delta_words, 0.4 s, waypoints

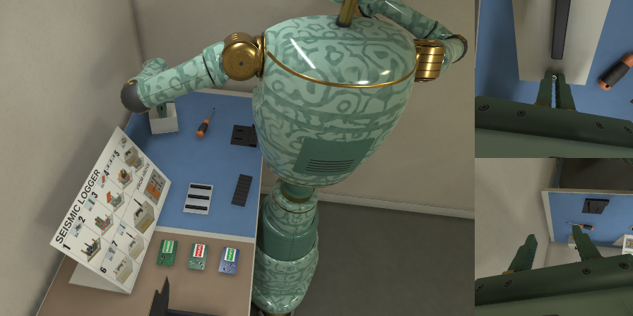R 383 648 1163, -47 85 22, 2 26 -96, 58. L -257 932 1043, 0 100 2, 99 -1 10, 7. Base. Camera 1040, 4 75 66, 100 -5 0

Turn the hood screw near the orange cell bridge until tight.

R left 1 away 1 L down 1 cw 10 open 15 B500500500
